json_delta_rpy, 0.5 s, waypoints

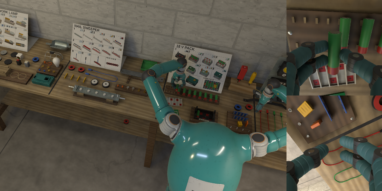R 424 -300 166, 0 0 -100, 91 -41 0, 15, tips 0 -17 145, 12 16 147, -12 16 147. L 560 237 69, -1 -4 -100, 0 -100 4, 14, tips 0 16 145, 12 -16 147, -12 -15 147. Base. Camera -785 262 1485, 64 11 -76, 23 -97 6

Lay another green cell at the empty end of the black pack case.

{"right": {"position": {"x": 0.0, "y": 0.0, "z": -0.2}, "thumb": {"thumb_x": 0.0, "thumb_y": -0.4, "thumb_z": 0.0}, "index": {"index_x": 0.0, "index_y": -0.1, "index_z": 0.0}, "middle": {"middle_x": 0.0, "middle_y": -0.1, "middle_z": 0.0}}, "left": {"position": {"x": -103.2, "y": -158.8, "z": 18.2}, "rotation": {"roll": -13.8, "pitch": 0.4, "yaw": 0.3}, "grip": 0.00, "thumb": {"thumb_x": 0.0, "thumb_y": -6.8, "thumb_z": -2.9}, "index": {"index_x": 0.0, "index_y": 6.0, "index_z": -2.0}, "middle": {"middle_x": 0.0, "middle_y": 4.8, "middle_z": -2.0}}, "base": {"forward": 0.0, "left": 0.1, "turn_left": 0.0}}
